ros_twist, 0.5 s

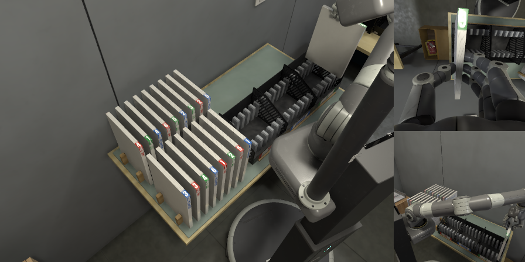R 569 -467 405, -2 8 -100, -30 95 8, 10, tips 0 -18 175, 30 16 178, 0 15 178, -30 15 178. Base. Camera -269 612 1261, 53 -23 -82, -42 -91 -2

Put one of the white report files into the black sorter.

twist: {linear: {x: -0.001, y: 0.001, z: -0.081}, angular: {x: 0.01, y: -0.04, z: 0.02}}
gripper: {position: 0.000}
thumb: {thumb_x: 0.000, thumb_y: 0.000, thumb_z: 0.000}
index: {index_x: 0.000, index_y: 0.000, index_z: 0.000}
middle: {middle_x: 0.000, middle_y: 0.000, middle_z: 0.000}
ring: {ring_x: 0.000, ring_y: 0.000, ring_z: 0.000}
cmd_vel: {linear: {x: 0.000, y: 0.000}, angular: {z: 0.000}}
